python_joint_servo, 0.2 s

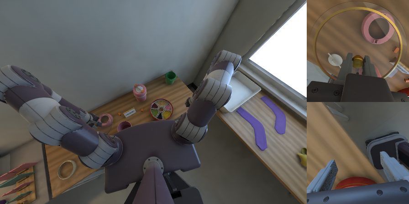R joints 44 44 32 110 -1 -6 -126, 262 -380 100, 0 0 -100, -99 12 0, 94. L joints 36 37 17 131 6 -6 6, 268 342 170, 0 1 -100, 74 -68 -1, 25. Torso joints 833. Base. Camera 3 -14 908, 43 -10 -90, -23 -97 0
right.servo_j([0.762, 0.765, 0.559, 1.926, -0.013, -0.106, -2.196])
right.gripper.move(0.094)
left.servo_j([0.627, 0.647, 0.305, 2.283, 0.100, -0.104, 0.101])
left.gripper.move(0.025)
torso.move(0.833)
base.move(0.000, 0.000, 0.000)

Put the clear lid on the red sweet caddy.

right.servo_j([0.763, 0.750, 0.601, 1.892, -0.021, -0.099, -2.189])
left.servo_j([0.370, 0.639, 0.338, 2.349, 0.011, -0.191, 0.445])
left.gripper.move(0.015)
torso.move(0.836)
